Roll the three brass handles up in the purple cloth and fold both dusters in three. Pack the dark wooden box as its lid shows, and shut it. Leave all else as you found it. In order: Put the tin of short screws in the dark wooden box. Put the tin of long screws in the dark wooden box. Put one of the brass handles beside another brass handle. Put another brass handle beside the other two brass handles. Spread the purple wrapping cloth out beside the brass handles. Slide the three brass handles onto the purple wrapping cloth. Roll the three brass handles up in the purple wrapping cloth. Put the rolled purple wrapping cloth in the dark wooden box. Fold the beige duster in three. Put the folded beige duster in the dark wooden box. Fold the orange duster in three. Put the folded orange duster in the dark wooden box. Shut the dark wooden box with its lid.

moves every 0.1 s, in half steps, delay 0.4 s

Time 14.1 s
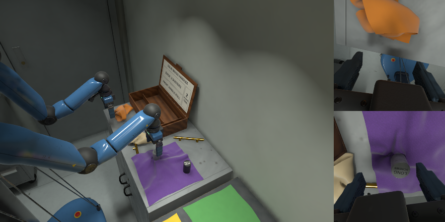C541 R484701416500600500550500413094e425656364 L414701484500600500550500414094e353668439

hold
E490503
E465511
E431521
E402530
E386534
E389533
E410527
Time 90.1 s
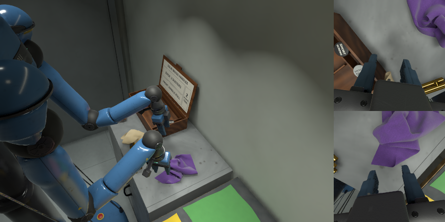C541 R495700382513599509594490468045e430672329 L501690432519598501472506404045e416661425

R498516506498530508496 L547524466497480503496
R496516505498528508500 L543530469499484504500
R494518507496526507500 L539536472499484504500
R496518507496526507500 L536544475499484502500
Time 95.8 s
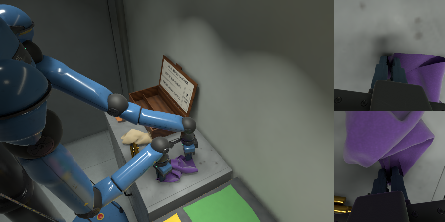C541 R493718384500600500565500424011e434671333 L527718414507600501512500401011e447634417

hold
L498510501
hold
hold
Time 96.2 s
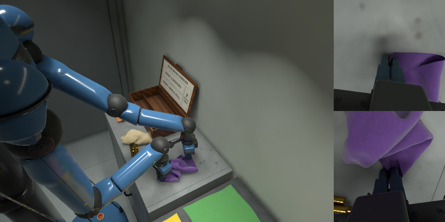C541 R493718384500600500565500424008e433671332 L527718414507600501512500401006e447634417

hold
hold
L498508499
hold
hold
L498510501
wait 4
L498508501
hold
L498510499
hold
hold
hold
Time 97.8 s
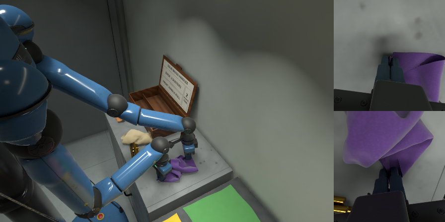C541 R493718384500600500565500424008e433671332 L527718414507600501512500401006e447635417

hold
hold
L498508501
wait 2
L498510499
hold
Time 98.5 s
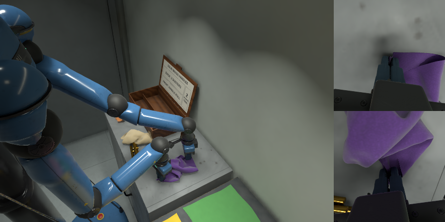C541 R493718384500600500565500424008e433671332 L527718414507600501512500401006e447635417

hold
hold
hold
R501508498
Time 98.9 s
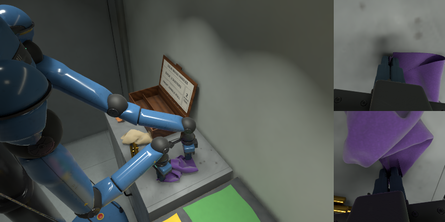C541 R493718384500600500565500424008e433671332 L527718414507600501512500401006e447634417

L498508501
hold
R500506500 L500510500
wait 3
L498508501
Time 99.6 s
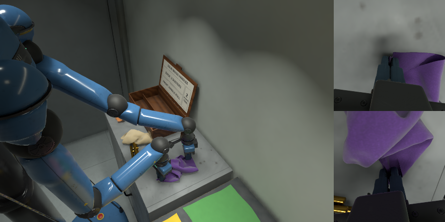C541 R493718384500600500565500424008e433671332 L527718414507600501512500401006e447634417

R502508499
hold
R500506500 L498510499
hold
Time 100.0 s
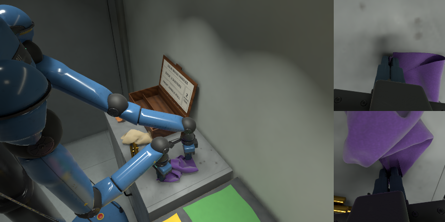C541 R493718384500600500565500424008e433671332 L527718414507600501512500401006e447634417

hold
hold
hold
hold
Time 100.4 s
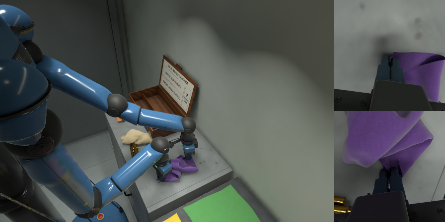C541 R493718384500600500565500424008e433671332 L527718414508600501512500401006e447634417

R501508498
hold
R500506500
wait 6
R502506499500498500500 L498508501500498500500
R507500498501492496500 L499502504501488496500
R511490497503486490500 L500492506502476492500
R518474497506482487500 L500476508503470488500
R520462495506482487500 L499460510503470488495
